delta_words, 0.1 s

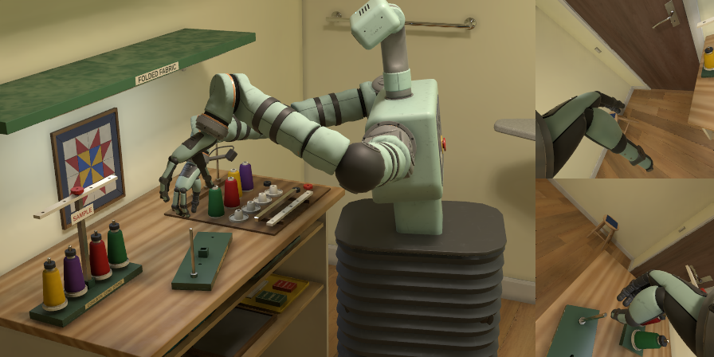R -210 744 1815, 2 100 6, -60 6 -80, 15, tips 12 26 105, 17 53 105, 3 53 105. L -171 554 1463, 0 100 0, 84 0 54, 81, tips 13 10 103, 18 -89 104, 3 -90 105. Base. Camera 948, -1 34 94, 100 3 0

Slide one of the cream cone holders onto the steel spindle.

R right 2 away 7 cw 1 open 2t500498500i500502500m500502501 L right 0 B500500500
